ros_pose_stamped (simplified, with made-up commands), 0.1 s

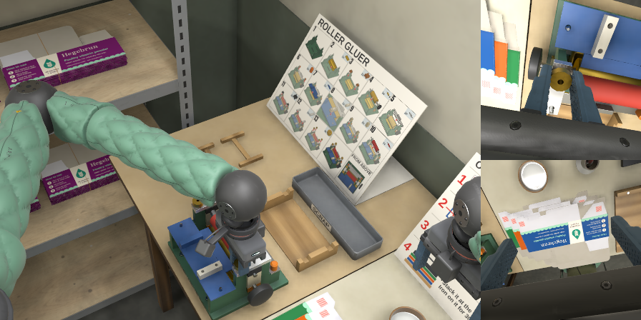R 751 2 303, 0 0 -100, 0 -100 0, 110. L 546 297 140, 0 0 -100, 0 100 0, 23. Base. Camera 226 -247 1103, 35 59 -73, 87 -49 1
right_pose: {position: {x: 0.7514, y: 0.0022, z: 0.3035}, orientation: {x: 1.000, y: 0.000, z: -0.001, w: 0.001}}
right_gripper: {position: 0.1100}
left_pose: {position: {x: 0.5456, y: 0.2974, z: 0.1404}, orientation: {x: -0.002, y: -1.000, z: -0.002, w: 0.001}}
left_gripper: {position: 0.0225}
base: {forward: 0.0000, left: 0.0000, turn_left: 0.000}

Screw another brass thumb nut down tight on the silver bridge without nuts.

right_pose: {position: {x: 0.7517, y: 0.0022, z: 0.3030}, orientation: {x: 1.000, y: 0.000, z: -0.001, w: 0.001}}
left_pose: {position: {x: 0.5455, y: 0.2965, z: 0.1408}, orientation: {x: -0.248, y: -0.969, z: -0.002, w: 0.000}}
left_gripper: {position: 0.0005}
